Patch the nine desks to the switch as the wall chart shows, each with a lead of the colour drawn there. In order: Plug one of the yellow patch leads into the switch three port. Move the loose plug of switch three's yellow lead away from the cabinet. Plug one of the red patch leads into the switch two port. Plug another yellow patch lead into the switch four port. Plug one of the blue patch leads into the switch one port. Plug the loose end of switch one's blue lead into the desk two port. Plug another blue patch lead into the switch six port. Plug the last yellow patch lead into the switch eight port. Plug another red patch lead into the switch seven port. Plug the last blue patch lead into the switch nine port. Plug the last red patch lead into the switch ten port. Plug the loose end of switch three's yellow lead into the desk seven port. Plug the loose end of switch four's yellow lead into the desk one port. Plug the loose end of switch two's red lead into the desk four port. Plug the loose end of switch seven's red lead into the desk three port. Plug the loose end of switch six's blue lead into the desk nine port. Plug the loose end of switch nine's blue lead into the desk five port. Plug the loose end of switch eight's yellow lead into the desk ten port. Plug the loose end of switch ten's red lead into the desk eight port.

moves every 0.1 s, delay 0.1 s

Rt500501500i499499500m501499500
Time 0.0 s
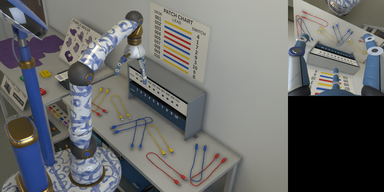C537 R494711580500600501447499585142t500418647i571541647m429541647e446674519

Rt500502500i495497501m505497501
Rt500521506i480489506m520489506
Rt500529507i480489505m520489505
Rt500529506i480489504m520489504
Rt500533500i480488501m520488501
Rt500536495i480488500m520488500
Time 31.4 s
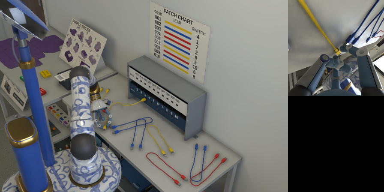C537 R448820614530577443535436432031t500529602i518510646m482510646e430720586

Ri500500501m500500501
R500498500
R500490500
R501480499
R504469494
R509462489
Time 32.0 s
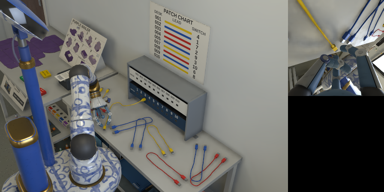C537 R448814614530577443535436432032t500529602i518510647m482511647e430717585

R515460482
R519461476
R520464475
R519469478
R515476482
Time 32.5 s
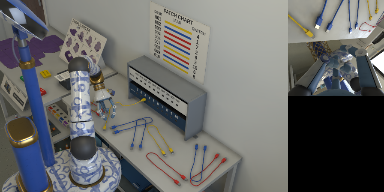C537 R457794603529577444536437431031t500529602i518510647m482511647e434700573

R511483487
R506491493
hold
hold
hold
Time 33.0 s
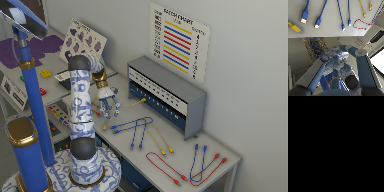C537 R461788598530577443535436432032t500529602i518510647m482511647e436694567

hold
B499502500
B496507500
B493512500
B490516500
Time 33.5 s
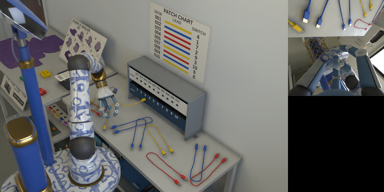C537 R459788599529577443535436432032t500529602i518510647m482511647e434694568

B488520500
B486524500
B484527500
B482529500
B481532500
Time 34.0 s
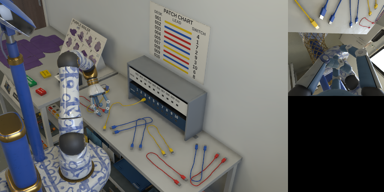C537 R446788606530577443535436432031t500529602i518510647m482511647e423694574

B480534501
B479534501
B479534500
B479535500
B480534500
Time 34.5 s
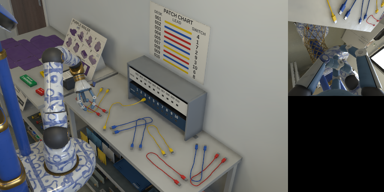C537 R427788615530577443536436432031t500529602i518510647m482511647e404694583

B481532500
B483529500
B484526500
B486523500
B488519500
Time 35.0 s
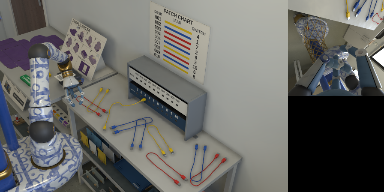C537 R411788624530577443536436432032t500529602i518510647m482511647e386694591

B491515501
B494511500
B497506500
hold
hold
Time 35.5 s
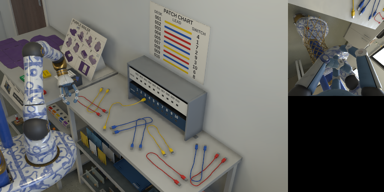C537 R404789627530577443536436432032t500529602i518510647m482511647e379694595

hold
hold
hold
R508504505500498500500
R518508511500495500500
R527512517500493500500
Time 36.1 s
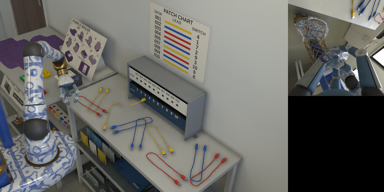C537 R405789628530577444536436432031t500529602i518510647m482511647e379695596

R532515522500491500500
R538518526500489500500
R542520528501488500500
R544521528501488500500
R543522527501488499500
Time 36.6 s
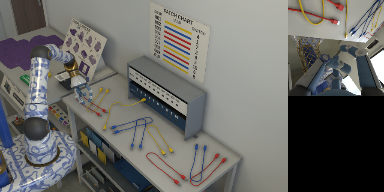C537 R424798640539577449548436440031t500529602i518510647m482511647e384705606

R538522525501489499500
R531522521501491499500
R519522512501494500500
R509521505
R503512502
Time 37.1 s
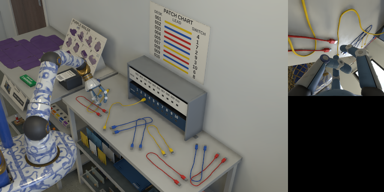C537 R441810652547577456557436449031t500529602i518510647m482511647e391718614

hold
R500500500
hold
R500501500
R500505498
R501510495
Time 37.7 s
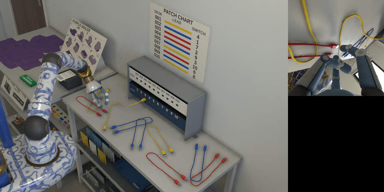C537 R442813653547577457557436449031t500529602i518510647m482511647e392719615

R501514495
R501515497
R500513498
R500508499
R500504500
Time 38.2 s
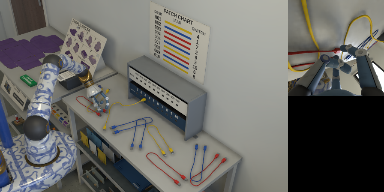C537 R443820651547577457557436449031t500529602i518510647m482511647e392722616

R500501500
hold
hold
Ri493496500m507496500
Ri487493493m513492493
Ri487493493m513492493
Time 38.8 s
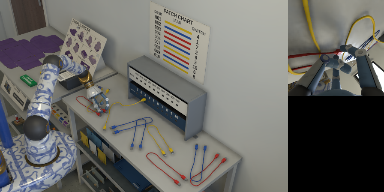C537 R443821651547577457557436449030t500529602i517510647m483510647e392723617

Ri487493492m513493492
Ri486496492m514496492
Ri485497492m515497492
Ri485498492m515498492
Rt500499498
